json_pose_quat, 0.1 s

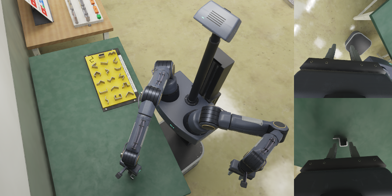R 544 140 57, -1 0 -100, 31 -95 0, 39. L 152 500 197, 0 0 -100, 48 -88 0, 45. Base. Camera 789 483 1457, -36 -41 -84, -80 60 6
{"right": {"position": [0.544, 0.140, 0.057], "rotation": [0.001, -0.987, -0.158, 0.005], "gripper": 0.039}, "left": {"position": [0.152, 0.500, 0.197], "rotation": [0.002, 0.969, 0.248, -0.002], "gripper": 0.045}, "base": [0.000, 0.000, 0.000]}

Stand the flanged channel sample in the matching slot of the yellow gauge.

{"right": {"position": [0.544, 0.140, 0.055], "rotation": [0.002, -0.987, -0.158, 0.005]}, "left": {"position": [0.152, 0.501, 0.197]}}
